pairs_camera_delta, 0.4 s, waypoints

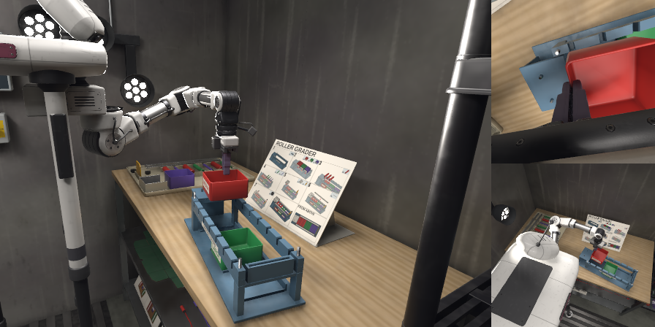R -64 23 1033, -3 96 27, 33 26 -91, 2. Base. Camera 516, 4 -96 -27

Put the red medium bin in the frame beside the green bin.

position x=-6 y=+17 z=-13 rotation rx=-0.3 ry=-2.8 rz=-1.0 grip=-2 | base forward=+0 left=+0 turn_left=+0.0
